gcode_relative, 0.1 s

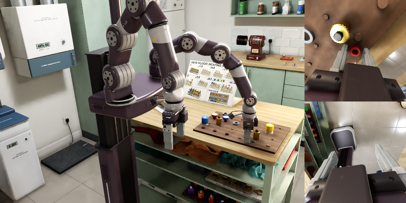R 330 -249 268, 0 0 -100, 0 -100 0, 94. L 501 281 30, 0 0 -100, 22 -98 0, 38. Base. Camera 693 -1024 759, -46 81 -37, 88 48 -6

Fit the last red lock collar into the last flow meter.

T2 G91 G1 X-0.2 Y0.0 Z-1.0
